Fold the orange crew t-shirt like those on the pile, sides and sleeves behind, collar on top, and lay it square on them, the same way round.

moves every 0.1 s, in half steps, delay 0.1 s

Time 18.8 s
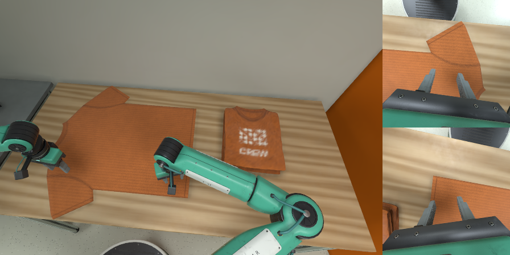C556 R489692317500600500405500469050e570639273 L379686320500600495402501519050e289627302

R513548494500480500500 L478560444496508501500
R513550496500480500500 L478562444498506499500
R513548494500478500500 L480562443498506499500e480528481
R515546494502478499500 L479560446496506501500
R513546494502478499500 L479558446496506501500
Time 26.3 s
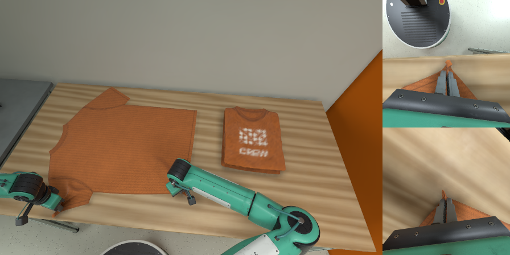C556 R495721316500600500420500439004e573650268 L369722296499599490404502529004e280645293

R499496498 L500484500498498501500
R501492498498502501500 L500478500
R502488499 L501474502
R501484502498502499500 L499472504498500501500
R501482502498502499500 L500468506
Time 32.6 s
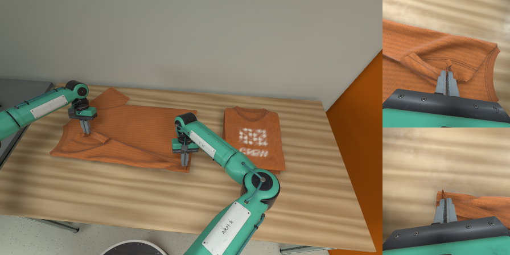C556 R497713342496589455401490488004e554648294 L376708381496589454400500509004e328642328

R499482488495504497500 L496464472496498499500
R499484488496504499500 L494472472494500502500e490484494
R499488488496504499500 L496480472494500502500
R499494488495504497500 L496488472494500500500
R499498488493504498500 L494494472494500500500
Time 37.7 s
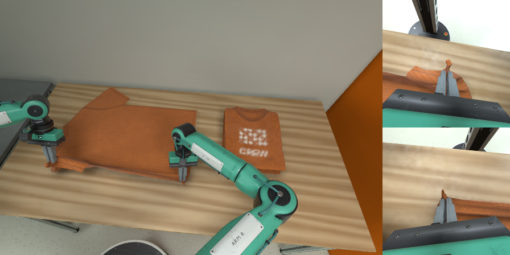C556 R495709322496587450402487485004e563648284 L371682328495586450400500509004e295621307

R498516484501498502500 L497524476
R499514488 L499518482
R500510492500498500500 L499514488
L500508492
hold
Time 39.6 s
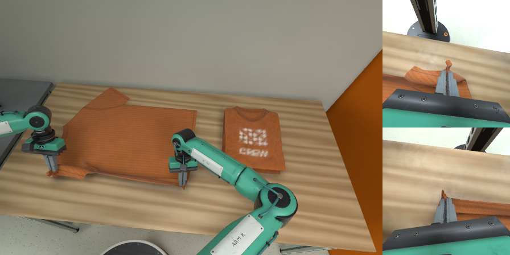C556 R495712320496586449402486485004e563649284 L371687326496586449400500508004e295623307

R502490514493504498500e488492516 L501494535496500499500
R502490516493504498500 L503496541494500500500
R500492516493504498500 L502496545494500502500
R500494516491504498500 L503496547494500502500
R503494518493504498500 L502498545494500502500e536500525
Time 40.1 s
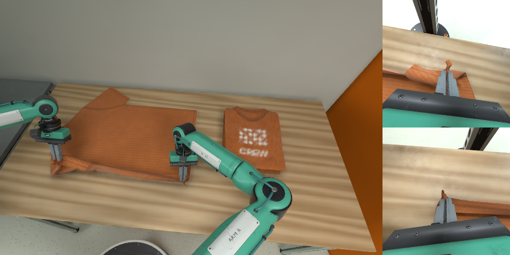C556 R496710325495582443401487489004e559648288 L372686338495583444400500508004e302624312

R500496516493504498500 L504500545494500502500
R500498515493504496500 L503506547494500500500
R502500514493504496500 L503516547492500500500
R502502514491504496500 L501526548492500500500
R502504514491504498500 L503532547492500502500
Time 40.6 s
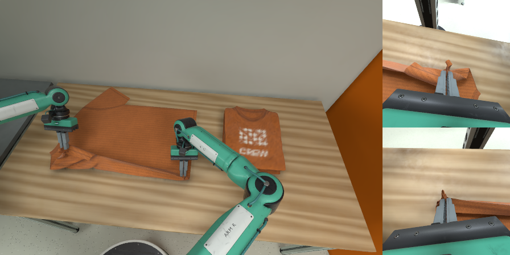C556 R496710330495578437401489494004e555649292 L373690351495578438400501508004e312627319

R501506512493504498500 L503538541492500502500
R501506510493504496500 L501540535492500502500
R501506510493504496500 L500540529494500500500e544528523
R500506508493504496500 L501540525494500500500
R500508506495504495500e480500518 L502544520494500502500
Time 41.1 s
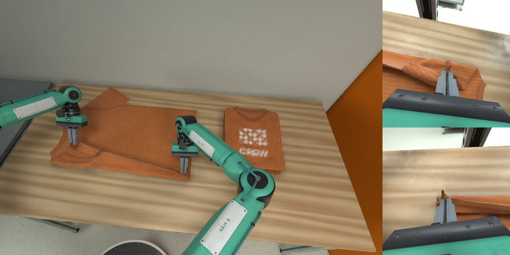C556 R496712334495573432400492499004e551651296 L373701361495573432400501508004e323635326

R500510506495504495500e480494518 L500548516494500502500
R500510506495504497500e480494518 L499542513496500501500
R501508504495504497500e485494513 L500536508496500501500
R502506499e487498512 L501528504
R500504500498502499500 L500520500
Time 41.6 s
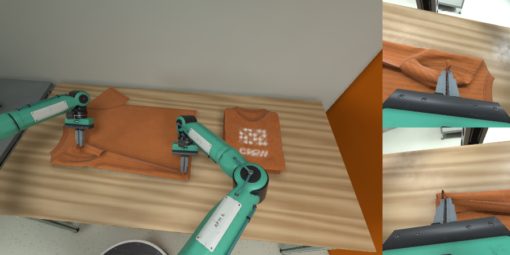C556 R496715335494570429400494502004e548649299 L373712364494570429400500509004e330643328

L499510498500500500500
hold
hold
hold
hold
R502498506
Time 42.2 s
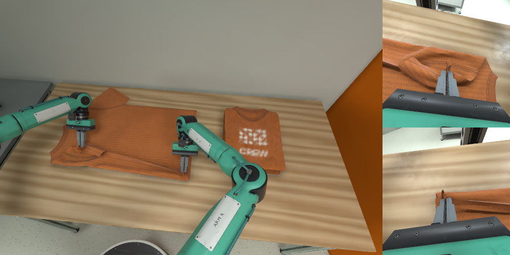C556 R496715335494569428400495503004e547650299 L373713364494570428400500509004e330644328

R502500516
R502500522 L498498499
R501500525
R502500522
R503500518
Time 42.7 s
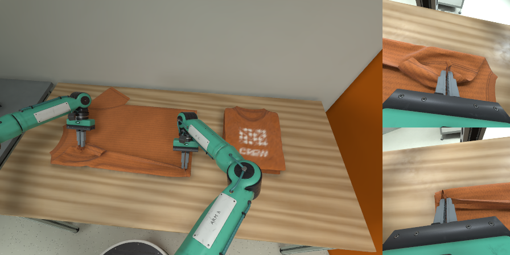C556 R497716341494569428400494503004e543650302 L373713364494570428400500509004e330644328

R501498510
hold
hold
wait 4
R501498498500500500540 L499498498500500500540
R501498498500500500540 L499498498500500500540
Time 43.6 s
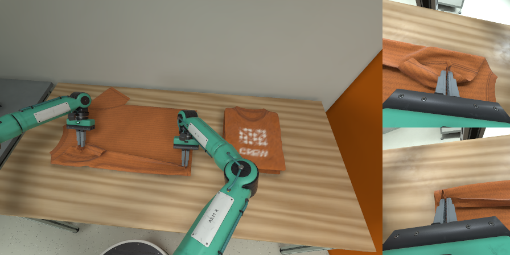C556 R497716343494569428400494503004e542651303 L373713364494570428400500509004e330644328

R499500498500500500537 L501498498500500500534
hold
hold
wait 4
R500494500501502498496 L498494501501500498496
R501490502505504496500 L499490502503502497500
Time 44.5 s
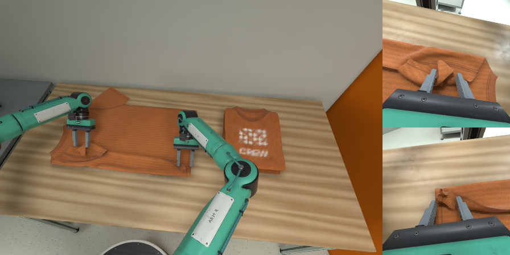C556 R497716343494569428400495503047e542651303 L373713364494569428400500509045e330644328

R500486506507506494500 L499486504507504496500
R500482506507506494500 L500482506509506493500
R498478509509508493500 L500478508509508493500
R499476511512510490500 L501476510510508493500
R500474515513512488500 L499474513512510490500
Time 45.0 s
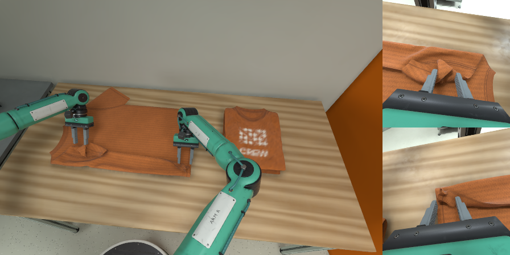C556 R497712345494574433400500509043e544647302 L374709367494574433401504514042e328640328

R500472516513514488500 L498472515513512488500
R499474517515514487500 L500476516515512487500
R499480517515516487500 L499480517516512489500
R497482518513522488500 L497484518514520490500e504486501
R495484518513530488500e500482500 L497488518513528488500e509486504
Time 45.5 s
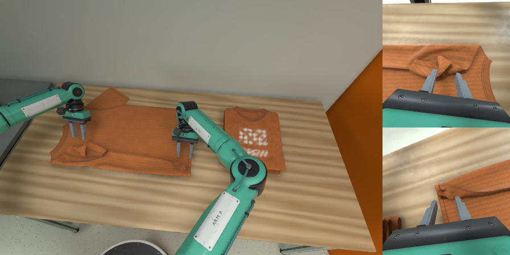C556 R497706350495583444403510524043e546641301 L373703372495583444404512526042e325635327

R495484518513534488500 L497488518511532489500
R495484518513534488500 L494488516511534489500
R493486519511534489500 L492488517513534488500
R493486519512536490500 L493490519514534490500
R493488519512534490500 L493490519514534490500
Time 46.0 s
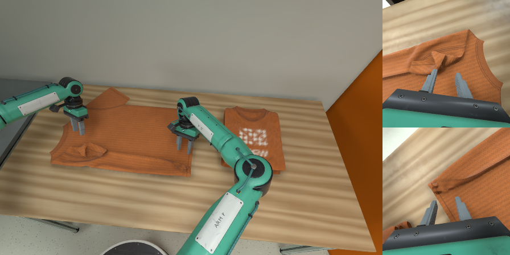C556 R496702356489589457417516554043e548637299 L372701377489589457419517555042e325633326

R493488519513534488500 L493490519512532490500
R489488520513534488500 L491492519511532489500e498494499
R488488518512534490500 L491492519511534489500e498492499
R490490517512534490500 L490492517513534488500e491494496
R491490519513534488500 L492494517513532488500
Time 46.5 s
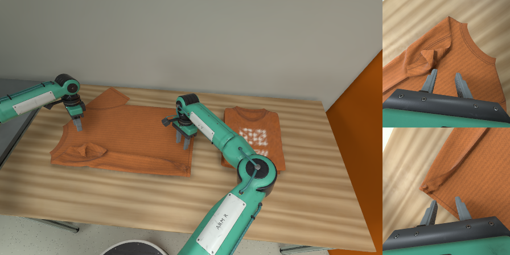C556 R493700361487595471441516579043e549634298 L370699383487595470442517580042e322630325

R487490520513534488500 L490492517514532490500
R487490520514534490500e490482507 L489492520512534490500
R488492518512534490500 L491494519511534489500
R488492518511534489500 L491496519513532488500
R486494518511534489500 L488496518513532488500
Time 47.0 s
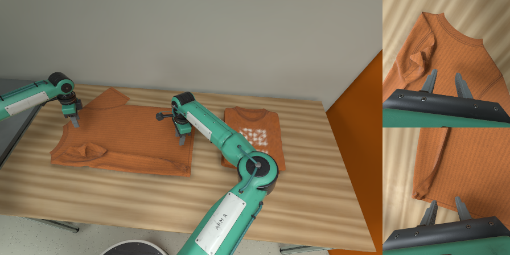C556 R490698367490598485471511595043e547629299 L367698388491598485471512595042e316630322

R486492518512532490500 L488494518512532490500
R488494516512530490500 L490496515510528491500
R489496513510526491500 L493496512510526491500e491502496
R491498511509522493500 L493498510509522493500e493498496
R493496510507518494500 L494498510507518494500
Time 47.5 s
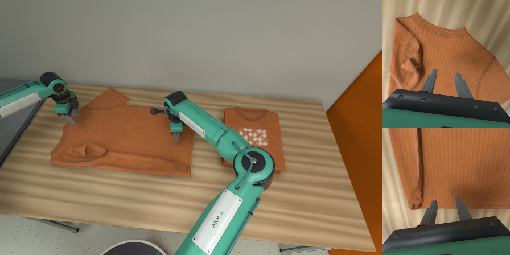C556 R487697372497600497499503600043e544626301 L365697393497600496499504600042e312630320

R495498505505514496500 L496498507505514495500
R497498503503510497500 L497498503505508496500
R498498501 L498498501504504499500
hold
R499498498502500499500
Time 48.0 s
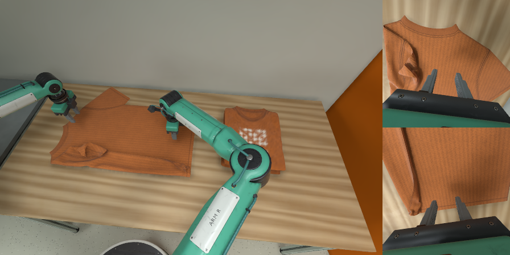C556 R486697374500600500508500600043e543625302 L364697395500600500508500600042e310631319

hold
hold
hold
hold
B502499500
B510496500
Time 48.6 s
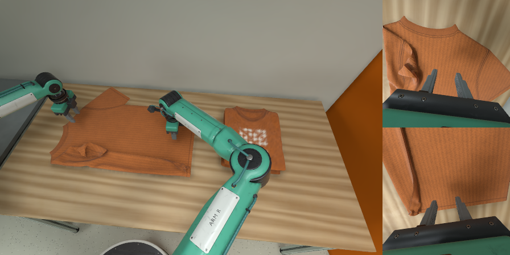C556 R486697374501600501508499600043e543625302 L364697395500600500508500600042e310631319

B522492500
B532489500
L505504505498500501500 B540486500
L501498498 B546483499
B548483500
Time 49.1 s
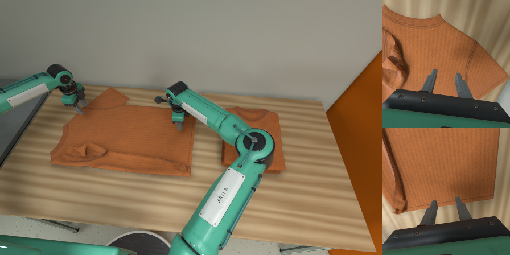C556 R494697391501600500508500600043e551625319 L372698413500600500508500600042e319631337

R503496495 B547483500
L499496496 B543484500
B536487500
B528490500
B517494499
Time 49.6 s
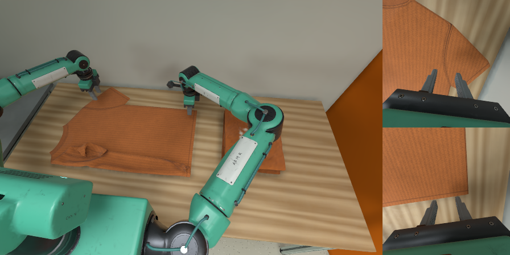C556 R504697412500600500508500600043e560625339 L382697433500600500508500600042e327631357

hold
hold
hold
hold
hold
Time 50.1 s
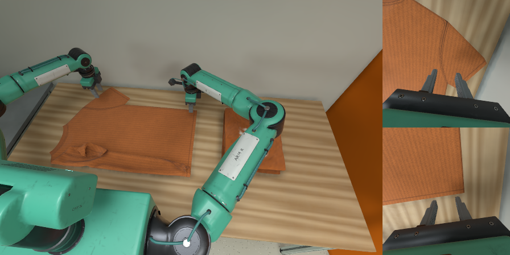C556 R504697412501600501509499600043e561625341 L382697434500600500508500600042e328631359

hold
hold
hold
hold
hold
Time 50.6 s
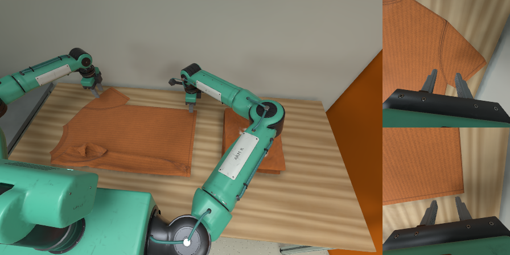C556 R504697413501600501509499600043e561625341 L382697434500600500508500600042e328631359

R501506504 L500504508
R503512510 L499508519
R504522515 L498516532
R505528519 L499524540
R505534519 L498530544
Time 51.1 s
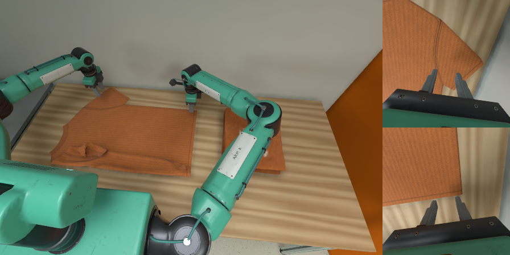C556 R505702416500600500509500600043e559628343 L382701441500600500508500600042e334634362

R505536517 L499532540
R504538515 L499534534
R506536513 L498538530
R503538510 L499540525
R502540508 L500542521e541524513
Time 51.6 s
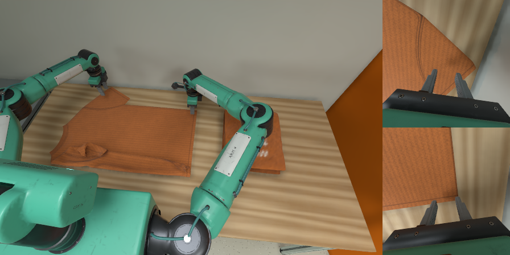C556 R506712421500600500509500600043e556634345 L381711451500600499508501600042e344641366

R502540506500498500500 L500544515
R502538501 L500544508
R502530499500500500500 L501536502
R499520498 L499524498
R499508498 L499510498
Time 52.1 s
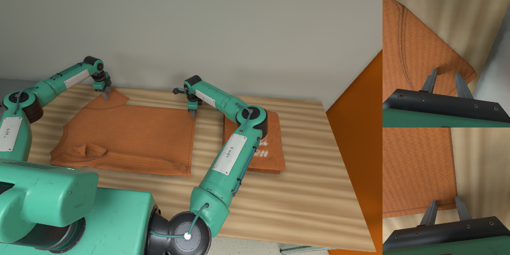C556 R507721422500600500508500600043e555639347 L381722453500600500508500600042e349647368

L499502498
hold
hold
L499502498
L499506498
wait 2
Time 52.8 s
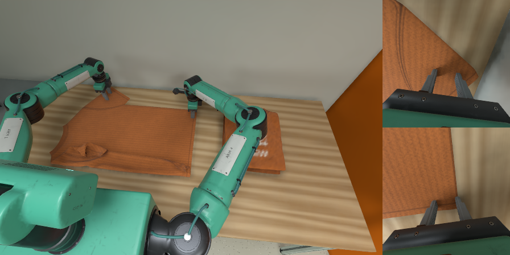C556 R507721422500600500508500600042e554639347 L381723453500600500508500600042e349647368

R500506492500500500497 L500504492500500500497
R498504486 L498504486
R498504484502500501497 L498504484500500500497
R500504484 L500504484
R500504484500500500497 L500504484500500500497
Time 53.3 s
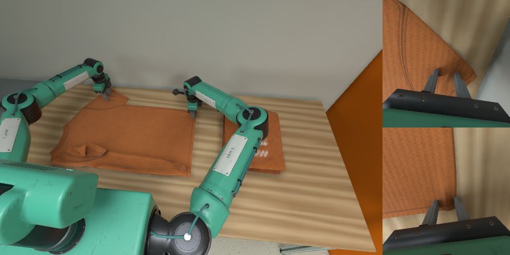C556 R506721420500600500508500600036e556639346 L381723451500600500508500600036e346647367

R500504485 L498504486
R499504490500500500497 L499504488500500500497
R500504492 L499504490
R500504494500500500497 L500504494500500500497
hold
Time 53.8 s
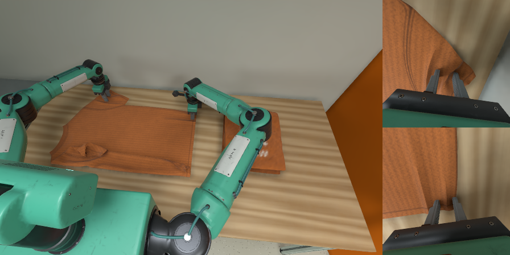C556 R506721418500600500508500600027e558638345 L381723449500600500508500600027e343646366

R501504498500500500497 L499504496498500501497
hold
R499504498500500500497 L501504498500500500497
hold
R501504498500500500497 L499504498500500500497
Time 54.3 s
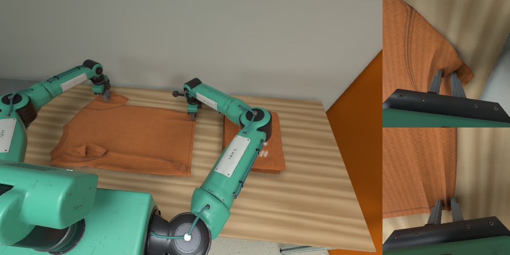C556 R506721418500600500508500600021e557638345 L381723449500600500508500600022e343646366

hold
R501504498500500500497 L499504498500500500497
hold
R500504500502500499497 L499504496500500500497
hold
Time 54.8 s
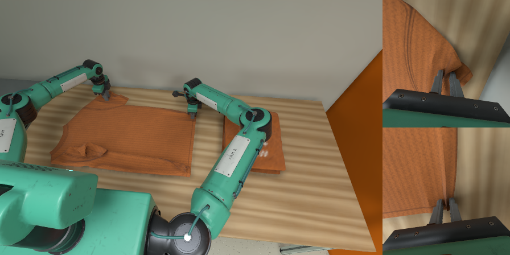C556 R506721417500600500508500600013e557638345 L381723449500600500508500600014e343647366

R501504498500502500497 L499504498500502500497
hold
R502504499500500500497 L501504498500500500497
hold
L499504496500500500497
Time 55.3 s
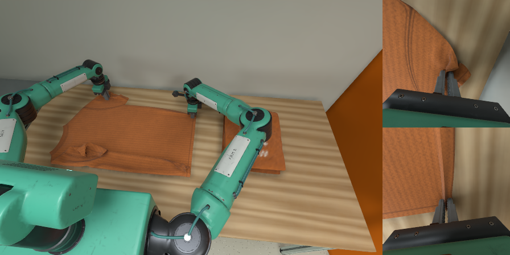C556 R506721418500600500508500600007e557639345 L381723449500600500508500600007e343647366

R501504498
hold
hold
R501502498 L499498496
R501498498502500499500 L499492496500500500490
R501494496504500499500 L500482494502500499500
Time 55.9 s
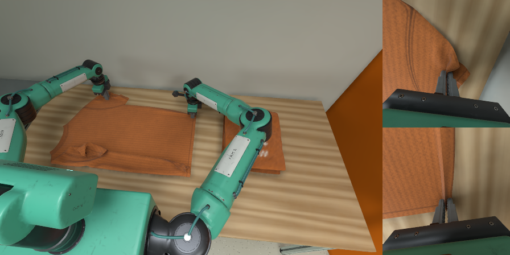C556 R506721418500600500508500600007e558638345 L381722449500600500508500600003e342646366

R501490496504500499500 L500474494504500499500
R500486494504500499500 L500466492506500500500e489480497
R498482494506500500495e503486497 L499464488506500500500e484476496
R500480492506500500500 L498460484506500498500
R500478492508500500500 L499456482506500498500
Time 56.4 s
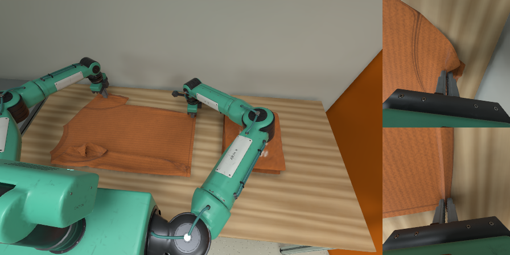C556 R506717417500600505508495600005e560635343 L381714447501600505508495600003e336640363

R499482490508500500500 L498456478508500500500
R499480490508500500500 L499456473508500500500
R499480488508500500500 L498458471508500500500
R498482486508500500500 L498462469508500498500
R500486485510500499500 L497466466508500498500e470482481
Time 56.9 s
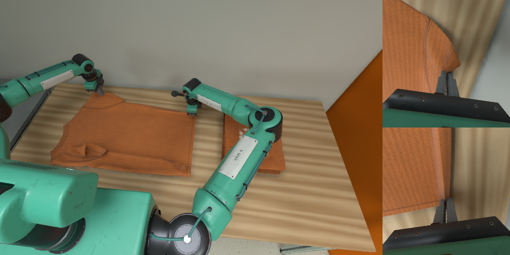C556 R506713414501599512508488599005e564632340 L380704441501599512508488599003e326635358

R500488485512500499500 L498468463510500499500e466480476
R500488484512500499500 L498470455512500499500e463480473
R498486480512500499500 L496470449512500499500e457484466
R498486478512500499500 L495472443510500499500
R498488478512500499500 L494474441510500499500
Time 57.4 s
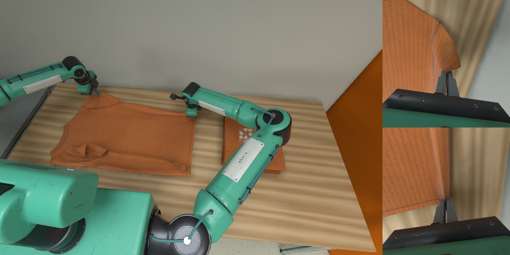C556 R506710410502597522508477597004e569629335 L379696430502597522508478597003e314629349

R498492478512500499500 L495478439512500499500
R500492477512500499500 L495482439512500499500
R500494477513500501500 L496486441512500499500
R498496480513500501500 L495492445512500499500
R499500482512500499500 L495502445512500499500
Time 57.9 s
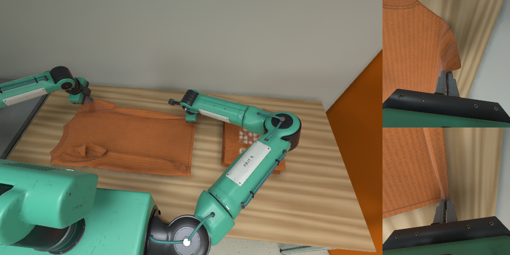C556 R505708405503594533508467594004e573628331 L378691414503594533508467594003e303629338

R499500482512500499500e508498492 L495510445510500499500e472504468
R499502482512500499500e508500492 L495516445510500499500
R499504482512500499500e510502491 L496520447513500501500
R499506482512500499500 L496528449513500501500
R498506484513500501500 L495530454512500499500
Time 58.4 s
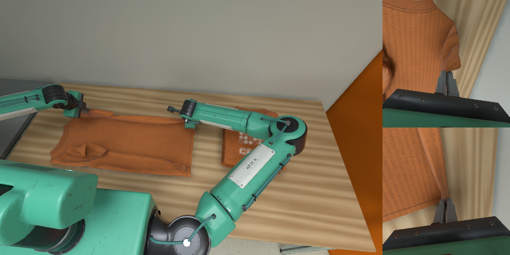C556 R505709400504590544507456590004e576629328 L377695400503590544507456590003e295632328

R500508484513500501500 L495530458512500499500
R500508485512500499500 L498530461512500499500
R499508488512500499500 L499530467512500499500
R499508490510500499500 L498532471510500499500
R499508490510500499500 L497532476510500499500
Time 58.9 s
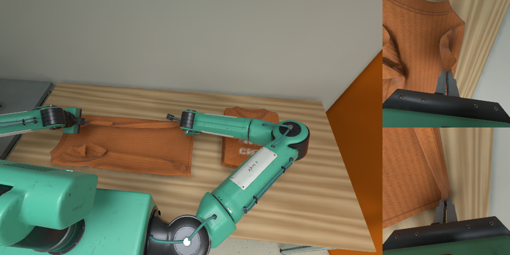C556 R504712397504584553507446584004e578632326 L376704390504584553507446584003e291638322

R500506492508500500500 L497532480508500500500
R500506492508500500500 L497530482508500500500
R500506494508500500500 L500526485508500500500
R500506494506500500500 L501522489
R501504496504500501500 L500520492504500499500
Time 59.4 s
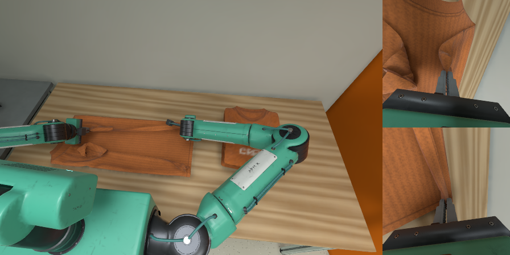C556 R504714395505580559507440580004e579635325 L375712386505580559507440580003e290643320

R501504498504500499500 L498516494504500499500
R499502498 L498512494
R499500498502500499500 L499504498502500499500e501496504
hold
R501498498
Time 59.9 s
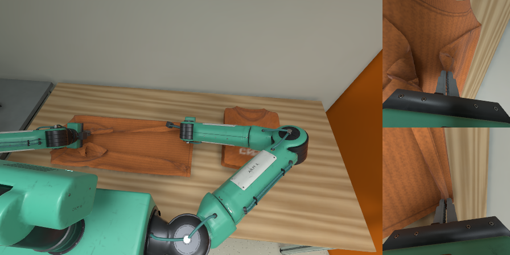C556 R504715395505579561507439579004e579636325 L375716385505579561506439579003e290643320

L501498498
hold
hold
R499502488 L499502490
R498504478 L498506480
R498506471e503500497 L499506475
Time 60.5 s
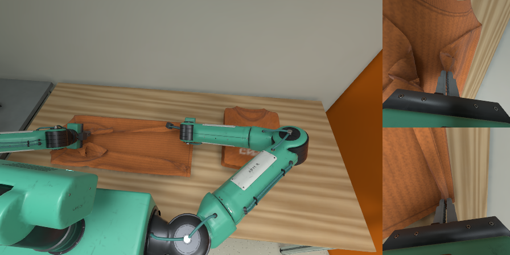C556 R504715393505579561507438579004e580637325 L375717383505579561506439579003e289644319

R499506473 L500504477
R500504484 L498502486
hold
hold
hold
L501498498
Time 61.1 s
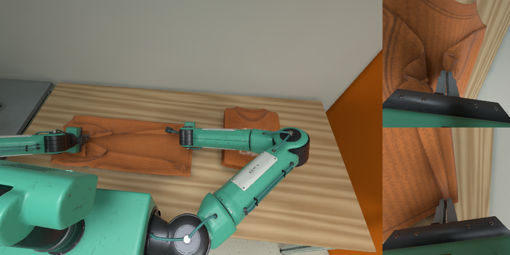C556 R504717389505579561507438579004e580637324 L375717380505579561506439579003e289645318

hold
hold
R499498498500500500520 L499498498501500502521
hold
hold
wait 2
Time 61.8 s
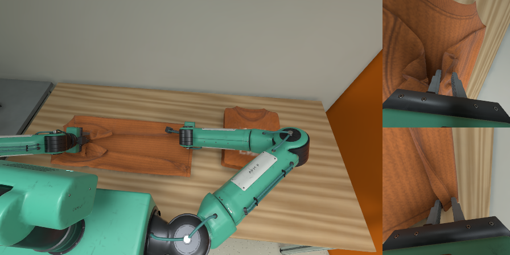C556 R504716389505579561507439579024e580637324 L375717380505579561507439579024e289645318

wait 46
R500488494498500501500 L500490492498500499500
R500474485494500502500 L499474482494500500500
R499462475488502503500 L500460479488504503500
R500454469481508505500 L501452483481508505500
R500452469477514506500 L503452489475512509500
